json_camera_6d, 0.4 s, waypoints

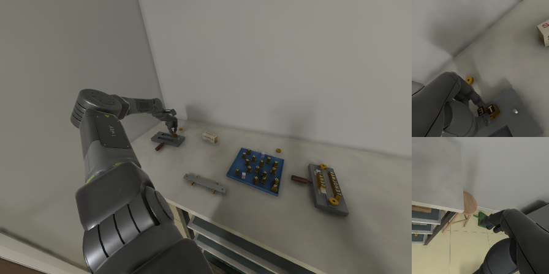R 473 327 -73, 7 82 57, 82 -37 43, 96, tips 15 -12 123, 21 106 124, 4 106 125, -13 107 122, -28 104 102. L -199 -29 844, 1 86 50, -39 47 -79, 1, tips 15 -36 124, 16 -60 125, 6 -45 62, -10 -42 56, -22 -42 51. Base. Head 55 32. Camera 500, -7 -82 -57
{"right": {"position": [0.473, 0.327, -0.073], "rotation": [-0.568, -0.438, 0.697, 0.820, -0.372, 0.435], "gripper": 0.096, "thumb": [0.015, -0.012, 0.123], "index": [0.021, 0.106, 0.124], "middle": [0.004, 0.106, 0.125], "ring": [-0.013, 0.107, 0.122], "little": [-0.028, 0.104, 0.102]}, "left": {"position": [-0.199, -0.029, 0.844], "rotation": [0.919, 0.188, -0.347, -0.394, 0.467, -0.792], "gripper": 0.001, "thumb": [0.015, -0.036, 0.124], "index": [0.016, -0.060, 0.125], "middle": [0.006, -0.045, 0.062], "ring": [-0.010, -0.042, 0.056], "little": [-0.022, -0.042, 0.051]}, "base": [0.000, 0.000, 0.000], "head": [0.969, 0.561]}

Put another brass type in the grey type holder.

{"right": {"position": [0.472, 0.328, -0.073], "rotation": [-0.568, -0.439, 0.696, 0.820, -0.372, 0.435], "gripper": 0.096, "thumb": [0.015, -0.012, 0.123], "index": [0.021, 0.106, 0.124], "middle": [0.004, 0.106, 0.125], "ring": [-0.013, 0.107, 0.122], "little": [-0.028, 0.104, 0.102]}, "left": {"position": [-0.198, -0.025, 0.846], "rotation": [0.919, 0.186, -0.346, -0.391, 0.520, -0.759], "gripper": 0.000, "thumb": [0.016, -0.049, 0.119], "index": [0.018, -0.047, 0.121], "middle": [0.006, -0.045, 0.062], "ring": [-0.011, -0.042, 0.056], "little": [-0.022, -0.042, 0.051]}, "base": [0.000, 0.000, 0.000], "head": [0.969, 0.561]}
